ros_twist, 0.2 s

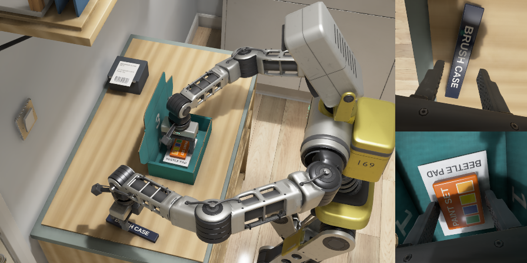R 491 3 39, 1 0 -100, 100 1 1, 66. L 549 319 70, 0 -1 -100, -17 -99 1, 48. Base. Camera 146 1031 1452, 17 -61 -78, -96 -27 0

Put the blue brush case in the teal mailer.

right_twist: {linear: {x: -0.002, y: -0.004, z: 0.150}, angular: {x: 0.02, y: 0.04, z: 0.00}}
right_gripper: {position: 0.040}
left_twist: {linear: {x: 0.000, y: 0.000, z: 0.000}, angular: {x: 0.00, y: 0.00, z: 0.00}}
left_gripper: {position: 0.048}
cmd_vel: {linear: {x: 0.000, y: 0.000}, angular: {z: 0.00}}
